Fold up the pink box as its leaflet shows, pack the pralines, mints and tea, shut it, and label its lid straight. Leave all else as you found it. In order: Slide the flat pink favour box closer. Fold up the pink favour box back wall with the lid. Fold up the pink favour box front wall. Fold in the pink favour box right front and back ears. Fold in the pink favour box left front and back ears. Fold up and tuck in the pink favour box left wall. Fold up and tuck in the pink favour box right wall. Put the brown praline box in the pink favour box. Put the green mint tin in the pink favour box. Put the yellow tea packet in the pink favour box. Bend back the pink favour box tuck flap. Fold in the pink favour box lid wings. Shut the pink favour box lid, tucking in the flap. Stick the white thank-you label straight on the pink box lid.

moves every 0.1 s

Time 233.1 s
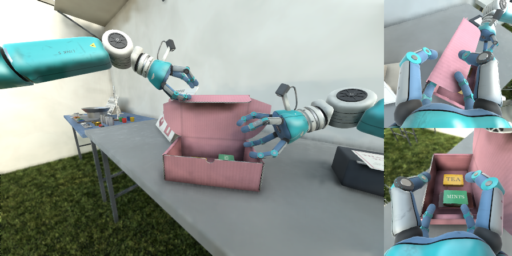C514 R535525328409537517539565565080t500453623i546500623m500547623r454500623e612517253 L496493351586547519548437439049t500533623i533500623m500470623r473500622e395488299 E510514

L498513495527510507500m500503499r490500501
R499504499500499500500 L498514495527510507500m500502499r488500502
L499514496523509507500m500501499r488500502
L498507499506502502500r487500502
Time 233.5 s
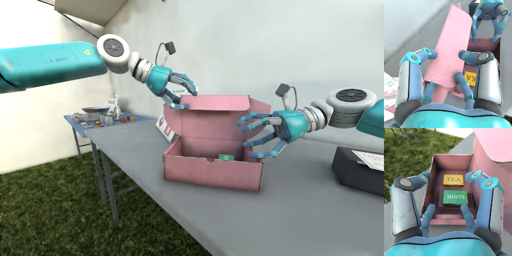C514 R535525328409537517539565565080t500453623i546500623m500547624r454500623e612517253 L496497349585547525543466416050t500533623i533500623m500470623r471500621e392490297 E510514

L498499502488495497500m500501499r487500503
Rr490500498 L497494504479492495500m500500499r488500503
L497492503478491495500m500499500r490500502
Rm500504499r490500499 L492492501480492495500r493500501
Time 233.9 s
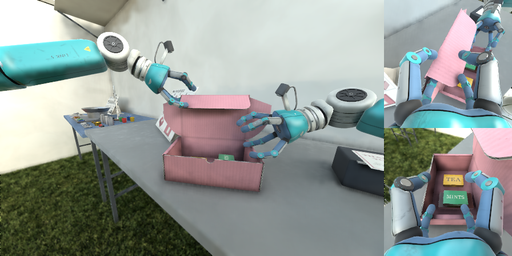C514 R535525328409537517539565565080t500453623i546500623m500547623r454500623e612517253 L494495350586547521548441435050t500533623i533500623m500469622r461500624e392489297 E510514

L486491498484494496500m500499501r496500501
L476492494491497498500m500499500r499500500
L470492490r501500500
L479495492m500499500r504500500
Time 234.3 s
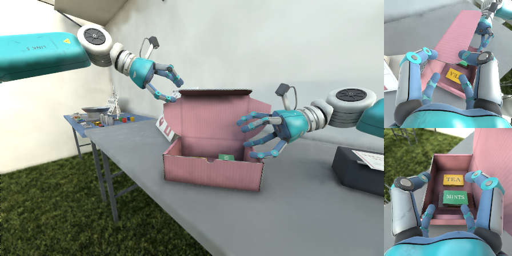C514 R535525328409537517539566565080t500453623i546500623m500547623r453500623e612517253 L484492347586547519549433444051t500533623i533500623m500468623r460500624e385488293 E510514

Lr507500499
L501499500500500500500
Lr505500499
Rm500504500
R500503498t500504500i496500500m500498500r500500501 L499499500t500496500i496500500m500504500r504500500
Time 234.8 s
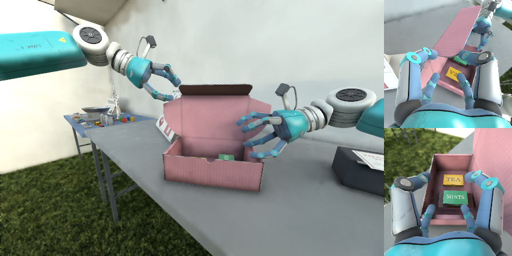C514 R535525328409537517539566565080t500453623i546500623m500547623r453500623e612516253 L484492347586547519549433444052t500533623i533500623m500467623r467500623e384488292 E510514

R500493498t500512500i488500500m500488500r511500500 L491502505500501501500t500495500i495500500m500505500r505500500
R502482499500501499500t500512500i488500500r512500500 L482506510500502503500r505500500
R513473504501504498500t500512500i488500500m500488500r512500500 L477508512500502504500t500495500i495500500m500505500r505500500
R527474508500506496500t500512500i488500500m500488500r512500500 L477508512501503505500t500499500i499500500m500501500r502500500
